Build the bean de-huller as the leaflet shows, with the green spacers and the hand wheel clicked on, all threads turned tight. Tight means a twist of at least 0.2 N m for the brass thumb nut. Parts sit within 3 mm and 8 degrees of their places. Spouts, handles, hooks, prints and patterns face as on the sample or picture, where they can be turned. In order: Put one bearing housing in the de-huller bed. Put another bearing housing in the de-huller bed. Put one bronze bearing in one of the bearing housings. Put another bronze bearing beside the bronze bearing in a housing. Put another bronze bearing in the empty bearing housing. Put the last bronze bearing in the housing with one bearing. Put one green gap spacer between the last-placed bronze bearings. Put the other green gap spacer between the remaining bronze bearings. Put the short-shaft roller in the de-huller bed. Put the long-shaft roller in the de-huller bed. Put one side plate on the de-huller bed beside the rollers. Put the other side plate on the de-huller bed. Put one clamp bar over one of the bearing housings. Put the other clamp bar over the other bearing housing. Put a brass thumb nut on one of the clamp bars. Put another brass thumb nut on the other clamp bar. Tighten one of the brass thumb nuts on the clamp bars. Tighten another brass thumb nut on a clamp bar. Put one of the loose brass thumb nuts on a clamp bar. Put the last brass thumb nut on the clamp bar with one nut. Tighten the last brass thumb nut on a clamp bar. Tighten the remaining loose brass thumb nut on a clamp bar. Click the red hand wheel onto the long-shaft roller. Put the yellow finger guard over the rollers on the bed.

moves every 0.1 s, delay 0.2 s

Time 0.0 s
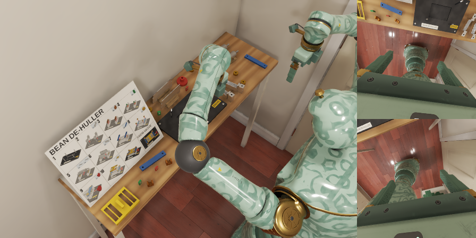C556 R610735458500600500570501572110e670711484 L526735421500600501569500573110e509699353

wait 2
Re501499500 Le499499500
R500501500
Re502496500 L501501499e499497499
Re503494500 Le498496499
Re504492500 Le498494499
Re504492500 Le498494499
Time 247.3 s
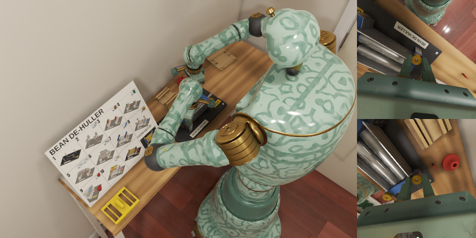C556 R516802493501600501453500588024e580736521 L511803447500600500467500406023e482758381

R500500500500530500500 L501500500500531500500
L501500500501513500500
hold
R500500500500502500500
hold
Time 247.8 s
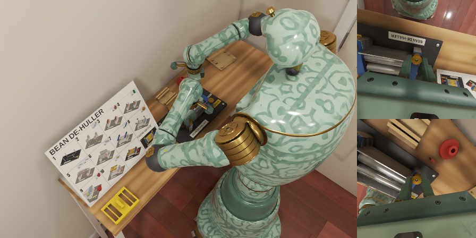C556 R516802493501600501489499599023e580735522 L511803447500600500434500425024e483759381

R500500500500502500510 L501500500500500500510
R500500500500502500508 L501500500500500500507
hold
hold
R501498500500501501500 L500497499
R500491500498508503500 L498488496
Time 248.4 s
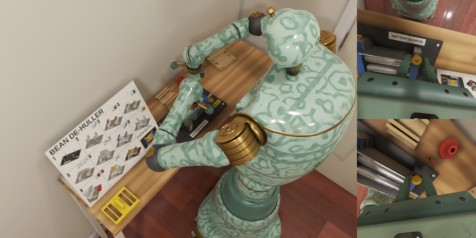C556 R516802493501600501491499600031e580735521 L511803447500600500434500425031e484759381

R499484502496517505531 L494479491
R497485507493527507500 L483482478
R494491511490534509500 L472490463
R492497512487537509500 L466499455e493493445
R493502512485536508500 L465504454e500495443
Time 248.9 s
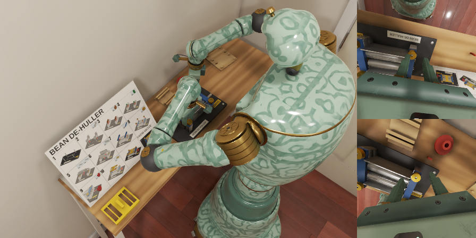C556 R515797494493600496514505599062e584733525 L507796443500600500434500425031e479754377

R494504512483536507500 L465507454499499500500
R494505512482535505500 L465508454
R493506511481535504500 L465509454500499500500
R493507511479534503500 L465509454
R494507510477533502500 L465508454
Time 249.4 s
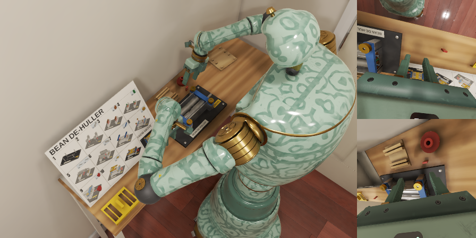C556 R512798501471594480569535563062e596738528 L489798418500600500434500425031e478749347

R495507511476532502500 L465508454
R495507511475531500500 L465508454
R495507510474529499500 L465508454500499500500
R494507510473528498500 L465508454
R494508511471527498500 L465508454
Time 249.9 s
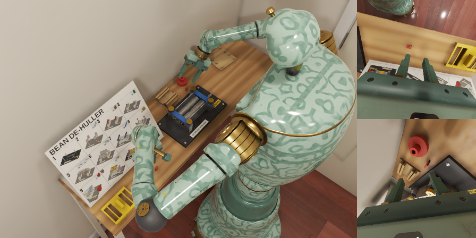C556 R508802507451580466586550494062e605745527 L470803393501600500435501424031e482734323

R493508511470526497500 L466507456
R493508511469524496500 L468507458500499501500
R493509512468522495500 L473506465
R494509512471519495500 L480504474
R496505507482511497500 L490502486
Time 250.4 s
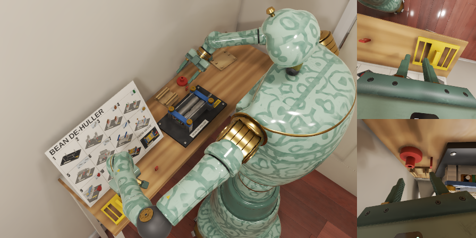C556 R504806513435561455569524432062e608752523 L451807370501600501436501423031e485720314

hold
hold
hold
hold
R500503501501500501508
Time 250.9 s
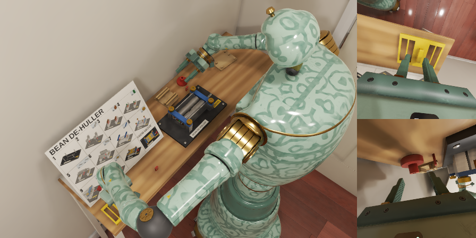C556 R502808517429551451556499417062e605756519 L445809362500600501436500423031e485718313

R500507501
R500511500
R500513500 L500499500
R501515500
R501514499
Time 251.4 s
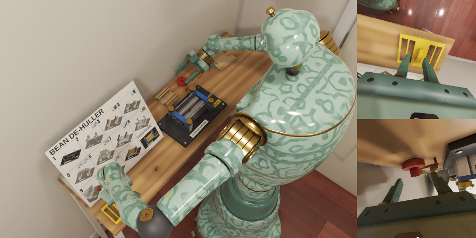C556 R502811517428550452556501417070e604758518 L446809363500600500436500423031e485718313

R500510500
R500505500
hold
R501501500
R500500500500500500475
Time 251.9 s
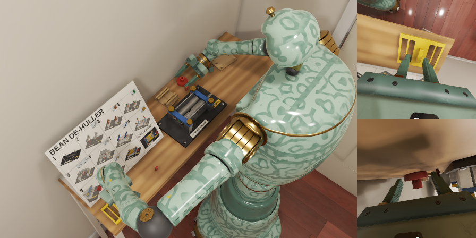C556 R502817517428550452556501417070e601760515 L445808363500600500436500423031e485718313

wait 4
R501500500500500500491
hold
hold
R501492500509494503500
R501483500520488507500
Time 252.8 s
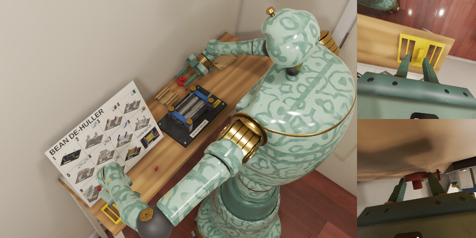C556 R502817517428550452556501417052e601760515 L445808363500600500436500423031e485718313

R501480500528482510500
R501481500531478511500
R502482499532476511500
R503483499532475511500
R504484499532474510500
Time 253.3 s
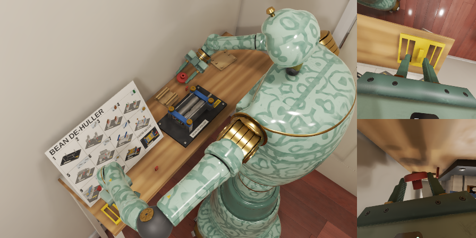C556 R503810517433560456572536440052e605756520 L445808363500600500436500423031e485718313

R505485498530473509500
R506486497530471508500
R507487496529470507500
R508488496528469507500
R509489496527469506500
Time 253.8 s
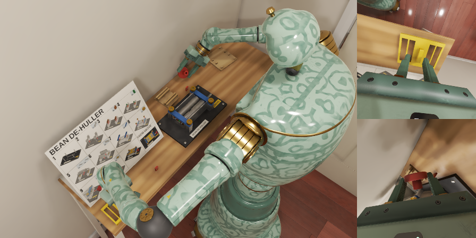C556 R505802516442573464575565511052e607750524 L445808363500600500436500423031e485718313

R510491496526468505500
R510492496526467505500
R511493495525465504500
R511494494524465503500
R511496494523465502500
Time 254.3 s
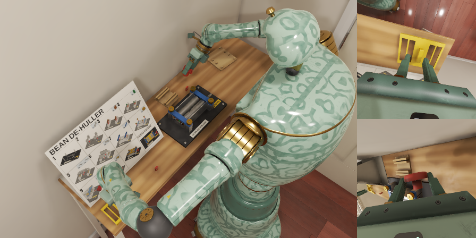C556 R510797513453584473541548578052e608745527 L445808363500600500436500423031e485718313

R511497495522464501500
R512498495520463500500
R512498494520463499500
R512498494519462498500
R512499494518462498500
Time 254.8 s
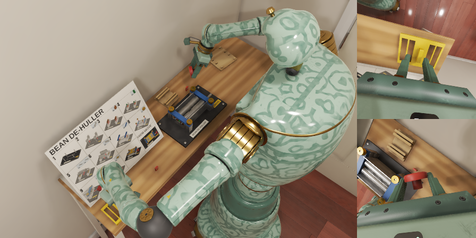C556 R516795511465592483478510597052e606742529 L445808363500600500436500423031e485718313

R512499494516461497500
R512500494515461495500
R512499495515461495500
R512499494514460494500
R512499494512459493500
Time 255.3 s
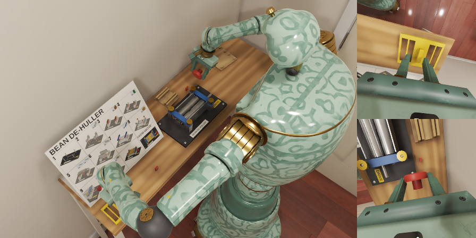C556 R522795507479598494419486558052e603739530 L445808363500600500436500423031e485718313

R512500494511459492500
R512500494510460491500
R512500494509460490500
R512501494508460489500
R512502495507460488500
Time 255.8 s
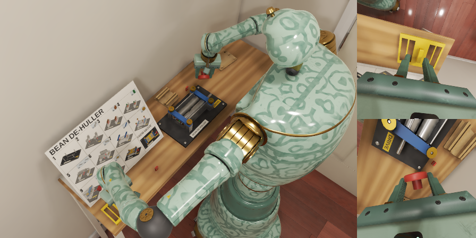C556 R529795504493600506402494484052e598736529 L445808363500600500436500423031e485718313

R512502494506460487500
R512503494504461487500
R512505494503461486500
R512506494502460484500
R511507494501461483500
